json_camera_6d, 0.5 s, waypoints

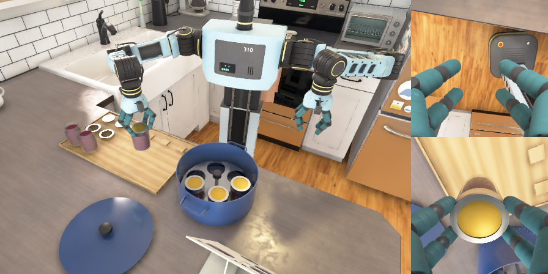R -233 -34 924, -1 77 63, 77 -40 50, 47, tips 19 -31 130, 19 32 131, -19 32 131, -19 -32 131. L 350 -37 887, 0 77 63, -94 -23 27, 38, tips 18 27 131, 19 -27 131, -19 -27 131, -19 27 131. Base. Camera 754, 1 -77 -64
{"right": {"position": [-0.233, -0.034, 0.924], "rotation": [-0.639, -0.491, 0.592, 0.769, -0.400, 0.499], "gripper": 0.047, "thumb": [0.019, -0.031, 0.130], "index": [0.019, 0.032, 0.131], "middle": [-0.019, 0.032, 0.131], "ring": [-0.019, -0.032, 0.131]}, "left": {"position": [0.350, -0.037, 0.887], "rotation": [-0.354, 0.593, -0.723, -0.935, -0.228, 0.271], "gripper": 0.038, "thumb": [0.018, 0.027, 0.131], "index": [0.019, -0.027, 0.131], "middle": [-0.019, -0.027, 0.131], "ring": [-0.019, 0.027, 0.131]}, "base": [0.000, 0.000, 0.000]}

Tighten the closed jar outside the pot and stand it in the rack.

{"right": {"position": [-0.080, -0.039, 0.866], "rotation": [-0.968, -0.160, 0.191, 0.249, -0.616, 0.748], "gripper": 0.032, "thumb": [0.019, -0.003, 0.121], "index": [0.019, -0.011, 0.112], "middle": [-0.019, -0.011, 0.112], "ring": [-0.019, 0.010, 0.113]}, "left": {"position": [0.351, -0.036, 0.887], "rotation": [-0.354, 0.592, -0.724, -0.935, -0.229, 0.270], "gripper": 0.038, "thumb": [0.018, 0.027, 0.131], "index": [0.019, -0.028, 0.131], "middle": [-0.019, -0.027, 0.131], "ring": [-0.019, 0.027, 0.131]}, "base": [0.000, 0.000, 0.000]}
